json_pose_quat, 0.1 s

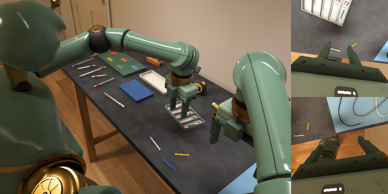R 469 -322 232, 0 0 -100, 0 -100 0, 110. L 570 -34 125, 0 0 -100, -6 -100 0, 50. Camera 87 -502 659, 48 66 -58, 81 -59 0
{"right": {"position": [0.469, -0.322, 0.232], "rotation": [0.000, 1.000, 0.001, 0.001], "gripper": 0.110}, "left": {"position": [0.570, -0.034, 0.125], "rotation": [0.001, -1.000, 0.031, -0.001], "gripper": 0.050}}

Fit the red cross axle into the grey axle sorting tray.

{"right": {"position": [0.472, -0.323, 0.208], "rotation": [0.002, 1.000, 0.001, -0.004]}, "left": {"position": [0.572, -0.034, 0.100], "rotation": [-0.001, -0.999, 0.031, 0.004]}}
